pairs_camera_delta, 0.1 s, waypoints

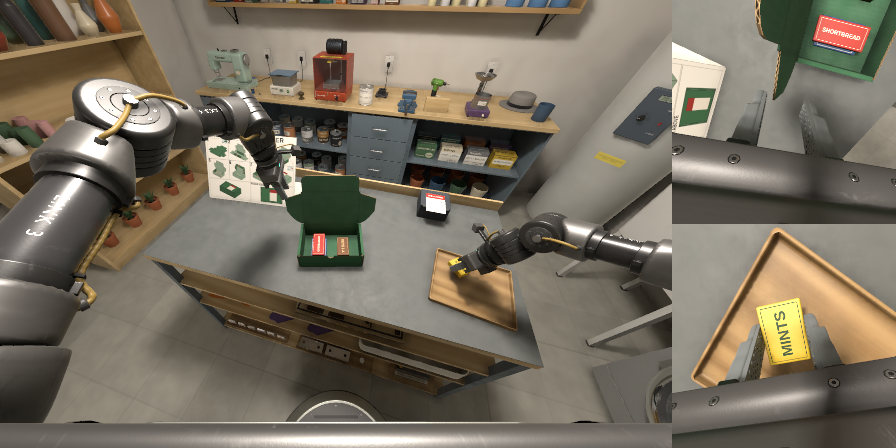R 417 141 753, -13 41 90, 92 -28 26, 41. L -171 -109 743, 17 56 81, 2 82 -57, 36. Base. Head 0 47. Camera 702, 0 -68 -73

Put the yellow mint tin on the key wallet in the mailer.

R: position x=-130 y=-63 z=-9 rotation rx=+0.1 ry=+5.6 rz=+6.2 grip=-4 | L: position x=-1 y=+0 z=+0 rotation rx=+0.3 ry=+0.0 rz=-0.2 | base forward=+0 left=+0 turn_left=+0.1 | head pan=-0.4 tilt=-0.6
